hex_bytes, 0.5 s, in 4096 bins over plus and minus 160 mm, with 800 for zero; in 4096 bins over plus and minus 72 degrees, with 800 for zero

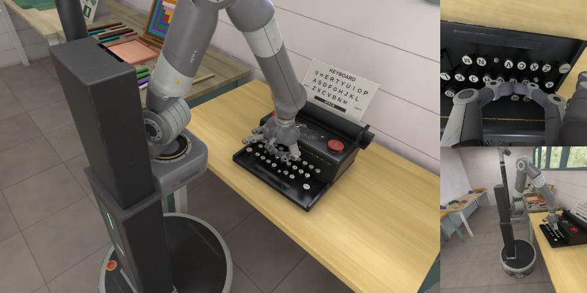R 242 713 756, 9 98 16, -77 -3 64, 0, tips 0 -12 157, 30 124 157, 0 8 159, -30 124 157. Base. Camera 784, 3 67 74, 100 -5 0

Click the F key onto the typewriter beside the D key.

7F0805798800800800FFF8007EA7FB8007BC8378007F17EA8007AD84A800800800
